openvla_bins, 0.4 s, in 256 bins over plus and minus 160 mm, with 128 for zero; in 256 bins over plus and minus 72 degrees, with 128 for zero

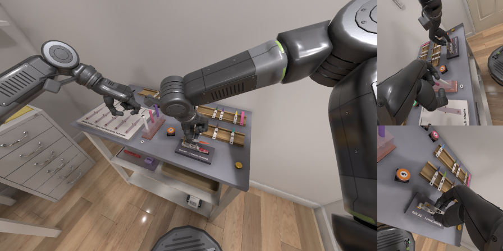R 13 48 471, 5 85 52, 44 -49 75, 10, tips 14 34 125, 24 59 126, 6 59 126, -10 40 63, -21 40 57. L -223 -37 465, 4 70 71, -100 8 -3, 13, tips 17 -27 106, 18 -67 107, 7 -43 74, -9 -40 66, -21 -39 59. Base. Head -8 38. Camera 447, 2 -71 -71

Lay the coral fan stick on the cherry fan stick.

130 132 131 137 119 132 0 128 128 128 128 128 128 128 128 128 128 128 128 128 128 128 128 128 128 128 128 128 34 128 128 128 128 128 128 128 128 128 128 128 128 128 128 128 128 128 128 128 128
